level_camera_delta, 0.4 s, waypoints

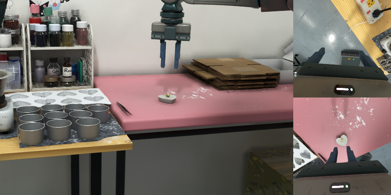R 78 249 1257, 0 100 0, 99 0 -14, 28. L -546 165 702, 0 100 0, 46 0 89, 110. Camera 365, 1 27 96, 100 -4 0

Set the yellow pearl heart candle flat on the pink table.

done
